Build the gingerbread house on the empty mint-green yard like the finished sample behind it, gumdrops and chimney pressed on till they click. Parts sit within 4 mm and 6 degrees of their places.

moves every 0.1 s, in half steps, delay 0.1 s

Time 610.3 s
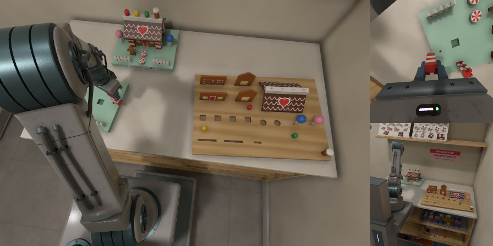C570 R427668337501600500411501546026e455546283

R408506513500468500500
R424510510500474500500
R447512509501482502500
R474512504
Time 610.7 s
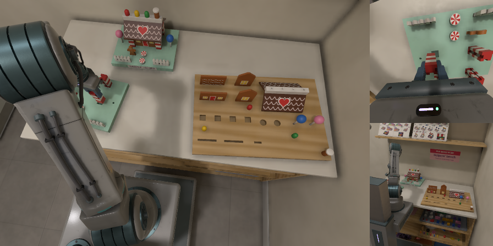C570 R409670339501600500404501526026e448551288

R493512501500498500500
R500508500
hold
R500500500
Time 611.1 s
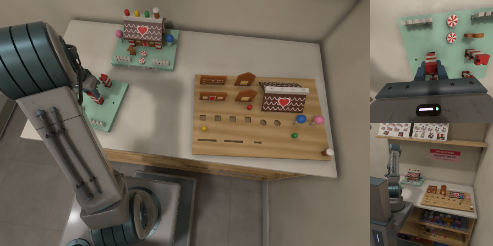C570 R407672340501600500403501524026e446553290

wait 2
R503506500
R503512500
R501514502501500502500
R500514500
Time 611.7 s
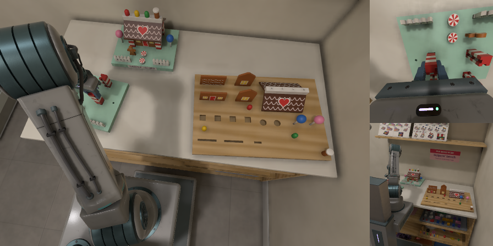C570 R407674340501600500403501524026e446554291

R502516499
R502520499
R502518499
R502512499
